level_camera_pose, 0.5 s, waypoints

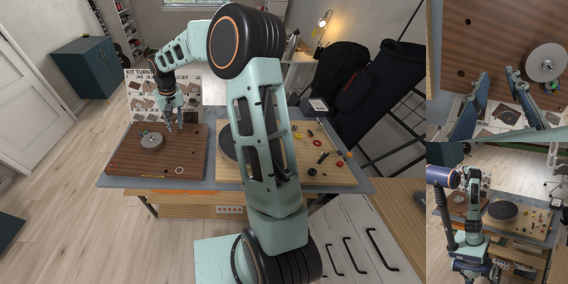R -173 491 543, -4 100 7, -89 0 -45, 34. Base. Camera 640, 0 74 67, 100 0 0
R457623386496600507411500455034 B500500500

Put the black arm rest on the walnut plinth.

R508621377498600505405500469034
